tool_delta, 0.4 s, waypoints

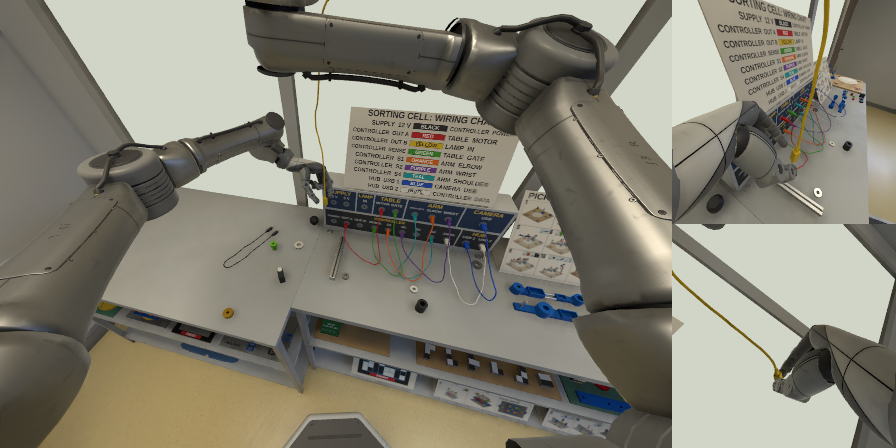R -9 -27 578, 68 -1 73, -73 -1 68, 0, tips 17 40 135, 17 61 136, 7 48 68, -11 47 60. L -41 432 570, 36 77 -53, -83 -1 -56, 17, tips 15 -27 134, 17 -74 135, 7 -47 80, -11 -43 71. Base. Camera 1503, 0 70 72, 100 0 0

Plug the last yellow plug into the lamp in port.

R500500500499501500500t506517494i503482493m500500500r500500500 L510504509506501494490t502492500i500507500m500500499r500500500 B500500500
